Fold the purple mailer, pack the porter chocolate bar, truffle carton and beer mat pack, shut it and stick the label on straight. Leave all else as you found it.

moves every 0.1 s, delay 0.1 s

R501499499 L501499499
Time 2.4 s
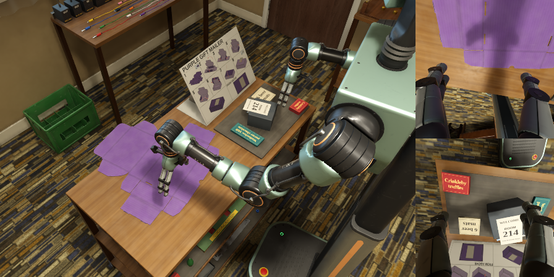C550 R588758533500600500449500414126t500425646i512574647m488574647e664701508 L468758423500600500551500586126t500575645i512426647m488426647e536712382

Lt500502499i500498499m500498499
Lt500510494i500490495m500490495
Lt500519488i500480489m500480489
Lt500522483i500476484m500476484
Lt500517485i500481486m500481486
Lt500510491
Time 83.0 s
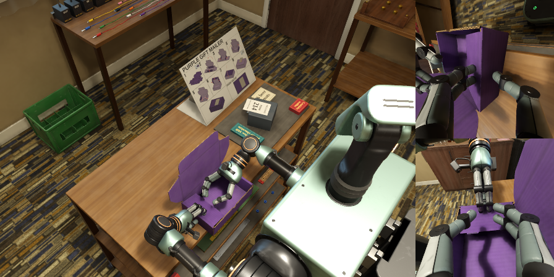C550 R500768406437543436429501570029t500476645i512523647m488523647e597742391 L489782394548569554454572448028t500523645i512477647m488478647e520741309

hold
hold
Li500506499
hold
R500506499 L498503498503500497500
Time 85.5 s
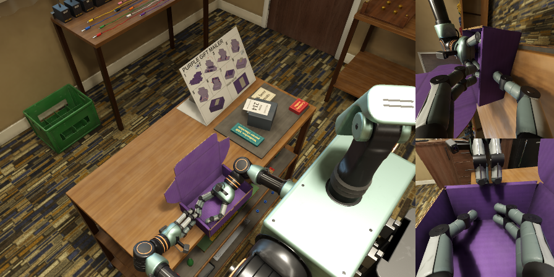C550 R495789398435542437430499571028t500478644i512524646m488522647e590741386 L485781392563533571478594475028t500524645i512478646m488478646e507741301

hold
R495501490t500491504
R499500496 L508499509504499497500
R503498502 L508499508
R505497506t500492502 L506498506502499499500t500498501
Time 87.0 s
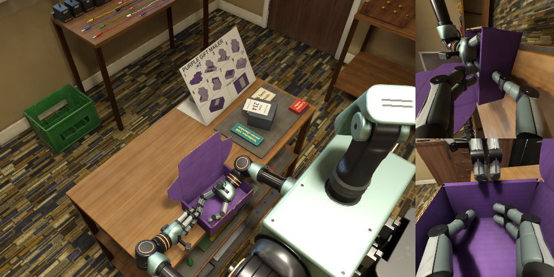C550 R496790401436542436429500571031t500475645i512523645m488523647e591741388 L486781393562532571479595476027t500522645i512478646m488478646e508741302

R493500486t500509497i500492499m500492498 L504499504t500501501
R492499485t500511497i500489499m500492498
R491499485i500490499 L507498507
R491499485t500503500i500492500m500499500 Lt500501502
Rt500498502i500495501m500503501
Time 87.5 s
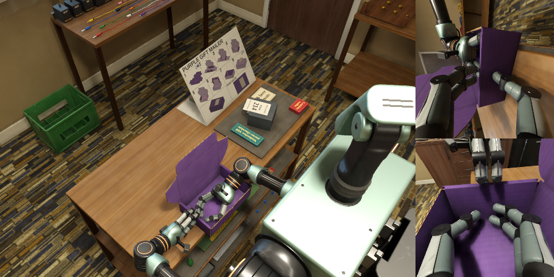C550 R495790399435543437430499571016t500485642i512522644m488514644e590741386 L486781392563533571479595475028t500523644i512478646m488478646e507741301

Rt500496502i500496501m500504501 Lt500501503
R495500488t500496502i500498501m500505501
Rt500495502i500499502
Rm500503501
Rt500495502i500501503m500502501
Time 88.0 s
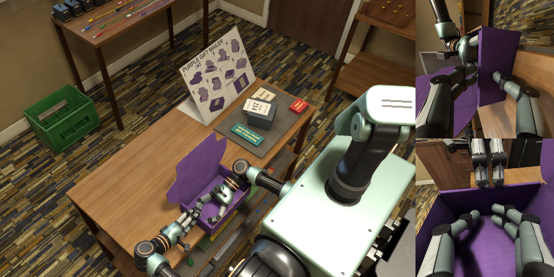C550 R494790397435542437430499572020t500483644i512520644m488519646e590741385 L486781392562532571479595475028t500523646i512478646m488478647e508741301

L507499507503500498500
Ri500502502m500502500 L506500507t500495500i500505500m500505500
R497499492t500495501 L506501507
R498500493 L506503507t500498500i500501500m500501500
R498500494 L506506507t500494499i500503499m500503499
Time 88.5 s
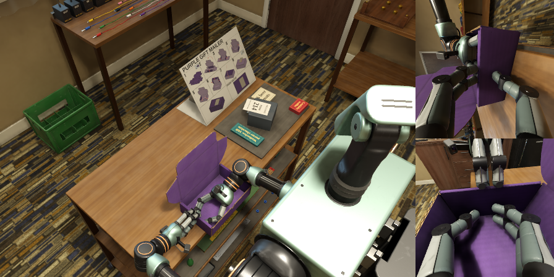C550 R494790397435543437430499572022t500482644i512520644m488522646e590741385 L486781392563532571480595476024t500522645i512480647m488480647e507741301

R499500495i500502503 L506510506
R500501496 L505513506503500498500t500497499
R501501498 L505514506503499498500t500499500
R502501499t500496501 L506513506502499498500
R502500500 L506511506501500499500
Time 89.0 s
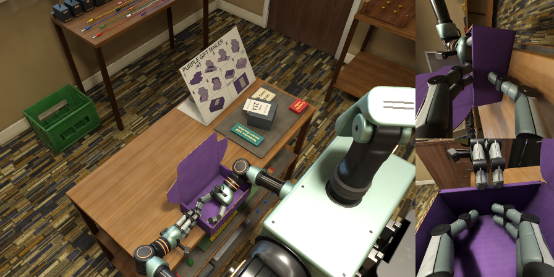C550 R494790397435542437430500571024t500480644i512520645m488522646e589741386 L486784392563527573482596480025t500513642i512471648m488471648e506740302

Lt500503502i500513497m500513497
Lt500503502i500515497m500515497
Lt500502502m500516497
Lt500501501i500517496m500517496
R501499501 L505504504496499502500t500503502i500516497m500516497
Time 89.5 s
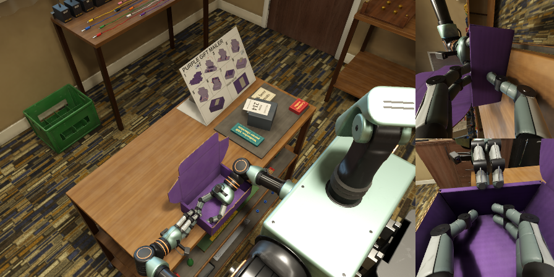C550 R494790398435542436430500571025t500479645i512520645m488522646e590741386 L486785393564525573483597482026t500512641i512469648m488469648e505740303

R504496507 L504498503493499505500t500509503i500510497m500510497
R506494512 L503491502492500506500t500516504i500503499m500503499
R507494511 L502484500494500504500t500517503i500499499m500499499
R508494509t500498500i500501500m500501500 L497481494497500503500i500496500m500496500
R509494507 L489485485498500502500i500497500m500497500
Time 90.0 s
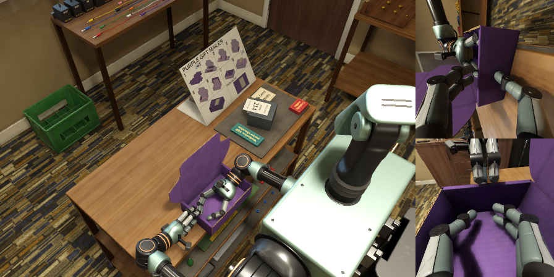C550 R496788402436542436429500571028t500477645i512522647m488522646e591742389 L486781394561535571477594473039t500528645i512472647m488472647e508741302

R507495505 L487491483
L493496490
R501499501 L498499497500500500500
L501500500
hold
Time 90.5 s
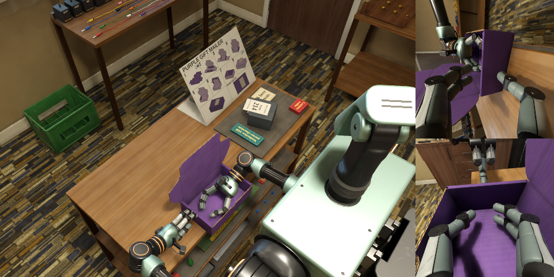C550 R498787404436542436429500571030t500476645i512523647m488523646e593742390 L482778389561537570476593472044t500531645i512470647m488470647e506741297

hold
L501499499
L501499498
L502498497
hold
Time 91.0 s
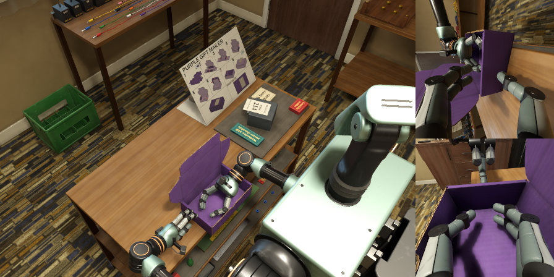C550 R499787404436542436429500571030t500476645i512523647m488523646e593741390 L482778388561537570476593472044t500531645i512470647m488470647e506741297

hold
hold
hold
R501495499e499496500 L500496500e499496501
R501488499e499489500 L501488500e499488501
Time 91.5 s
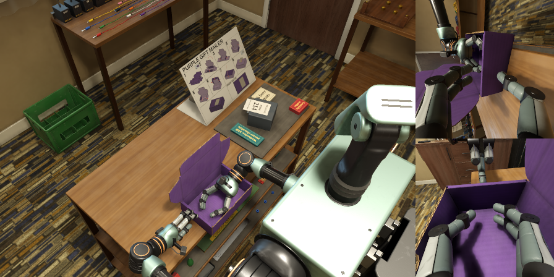C550 R499787404436542436429500571030t500476645i512523647m488523646e593741390 L483777388561537570476593472044t500531645i512470647m488470647e507741296

R501480499e499481500 L501479499e500481500
R501473499e500478500 L501473499e500478500
R501473499e500478500 L501473499e500478500
R501475500e500478501 L501475499e500478500
R501477500e499478501 L501477499e499478501
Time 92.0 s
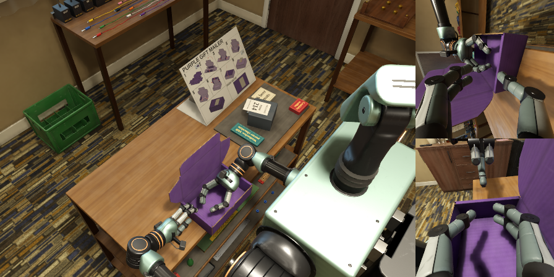C550 R499775404436542436429500571030t500476645i512523647m488523646e594733390 L483766388561537570476593472044t500531645i512470647m488470647e507732296

R501477500e499478501 L500477500e499478501
R500479499e499478501 L500479500e499478501
R501485499e498478502 L501485500e499479502
hold
hold
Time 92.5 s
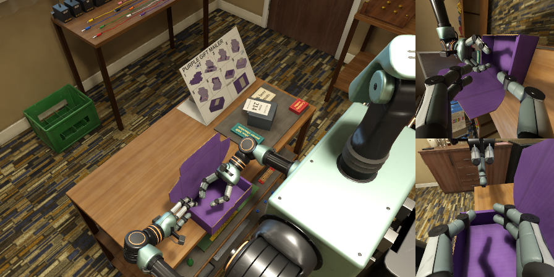C550 R499766404436542436429500571030t500476645i512523647m488523646e594722390 L483756388561537570476593472044t500531645i512470647m488470647e507721296

L501500499
hold
hold
R523501503510498490500 L483492485489492488500
R545503507520497481500 L465486472478485475500
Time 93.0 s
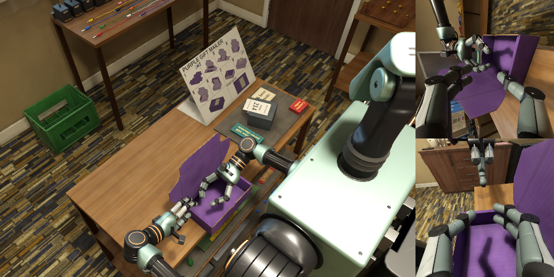C550 R499766404436543436429500571030t500476645i512523647m488523646e593721390 L482756388561537570477593470044t500531645i512470647m488470647e507720296

R556503508525496477500 L455482464474481469500
R553505507525496477500 L456483464474480468500
R539514506519497482500 L455483466473480468500
R525524505512498489500 L455483467472480467500
R512532503505499495500 L456483468473481468500
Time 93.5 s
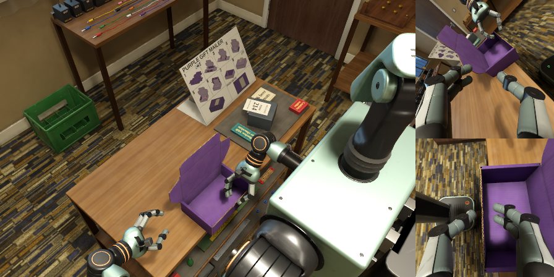C550 R524772408462583458425500566030t500476645i512523647m488523646e605721381 L459748370557539572540563434044t500531645i512470647m488470647e490714283

R505533501 L460484469475482471500
R502522500 L474489479484488481500
R501508499 L492495491494495492500
L501498499
hold
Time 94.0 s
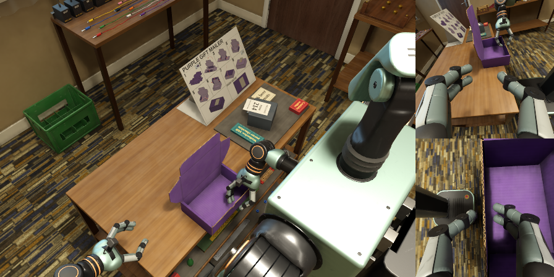C550 R525783409465585460425500566030t500476645i512523647m488523646e605721380 L445743360556540572570524432044t500531645i512470647m488470647e479707277

hold
hold
R500499501 L501499501
L501499501
hold
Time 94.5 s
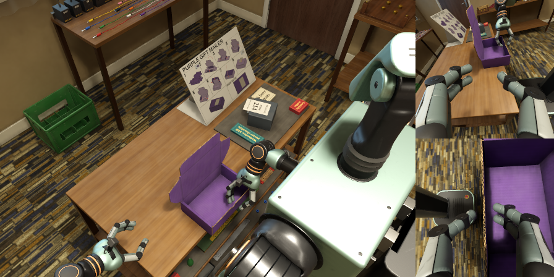C550 R525783409465585460425500566030t500476645i512523647m488523646e604721380 L445743360556540572570524433044t500531645i512470647m488470647e479707277

R502499500 L502499500
hold
hold
Rt500504500i500495500m500496500
hold
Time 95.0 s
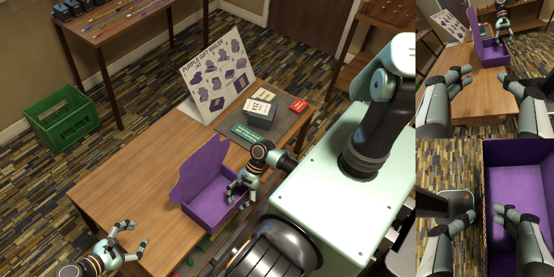C550 R525783409465585460425500566030t500476645i512523647m488523646e605721380 L445743360556540572570524432044t500531645i512470647m488470647e479707277

Rt500504500i500495500m500496500
R501499500t500504500i500495500m500496500
Rt500504500i500495500m500496500
Rt500504500i500495500m500496500
Rt500504500i500495500m500496500
